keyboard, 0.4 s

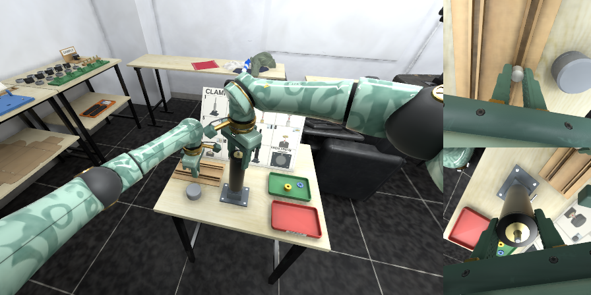R 49 388 368, 0 100 0, -60 0 80, 50. L -101 554 454, -1 100 -1, -22 -1 -98, 17. Base. Head 9 43. Camera 1361, 0 68 74, 100 0 0

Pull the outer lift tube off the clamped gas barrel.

R> r55 x10 L> r1 z15
